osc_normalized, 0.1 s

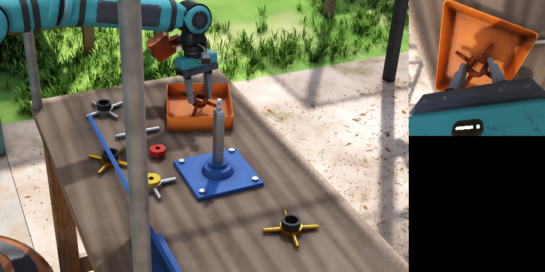R 760 9 57, 3 -17 -98, -99 -17 0, 47. Camera 103 -1528 951, 34 78 -52, 92 -40 1

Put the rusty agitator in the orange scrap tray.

[-0.001, 0.001, -0.038, 0.000, 0.000, 0.000, 0.36]
